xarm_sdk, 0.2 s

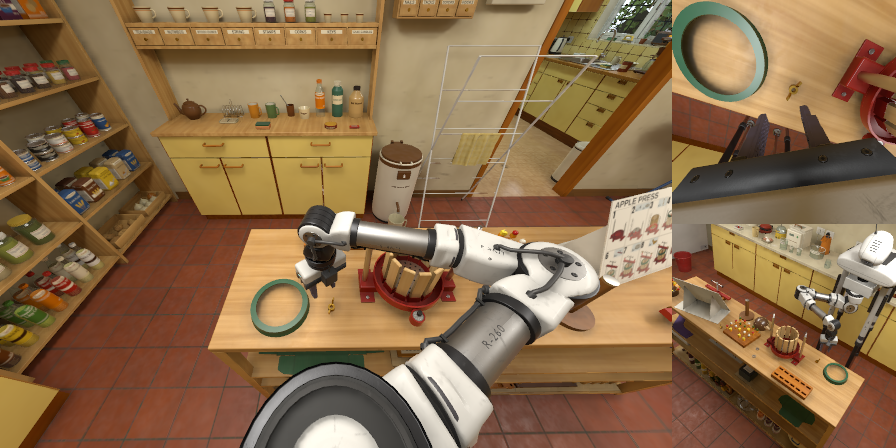R 558 34 139, -1 0 -100, 57 -82 0, 44. Base. Head 0 44. Camera 252 0 667, 72 0 -69, 0 -100 0
arm.set_servo_cartesian([558.3, 33.7, 139.3, -179.9, 0.4, 34.5])
arm.set_gripper_position(339)
base.move(0.0, 0.0, 0.0)
head.move(0.0, 44.0)

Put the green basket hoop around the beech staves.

arm.set_servo_cartesian([588.3, 75.4, 119.0, -179.5, -0.1, 35.0])
base.move(0.0, -0.1, 0.0)
